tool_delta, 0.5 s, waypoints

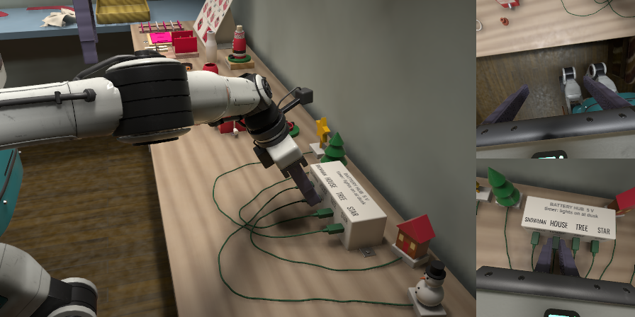R 142 521 727, 48 87 11, 24 0 -97, 15. L -294 269 885, 0 100 0, 26 0 -97, 128. Base. Camera 568, 0 51 86, 100 0 0

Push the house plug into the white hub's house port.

R515500509501504501485 L501500500500500500500 B501500500
